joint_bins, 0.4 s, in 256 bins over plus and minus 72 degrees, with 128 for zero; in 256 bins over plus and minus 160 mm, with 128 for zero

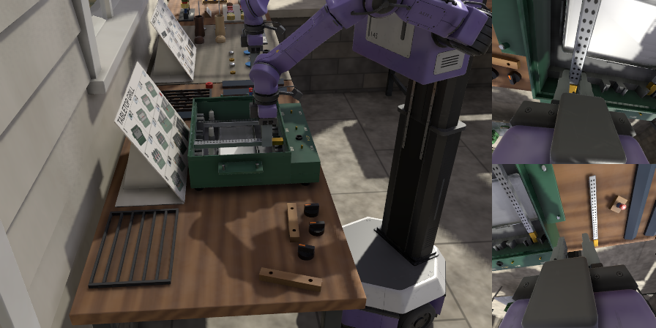R joints 161 49 3 124 -47 -63 74, 405 -332 197, 0 0 -100, -39 -92 0, 32. L joints 119 -13 23 73 -4 -56 28, 548 18 123, 0 0 -100, -39 -92 0, 20. Torso joints 808. Base. Camera 1127 1092 814, -36 -76 -53, -90 44 -2

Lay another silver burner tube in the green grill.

128 128 128 128 128 128 128 86 126 127 127 127 128 129 128 1 128 128 128 128
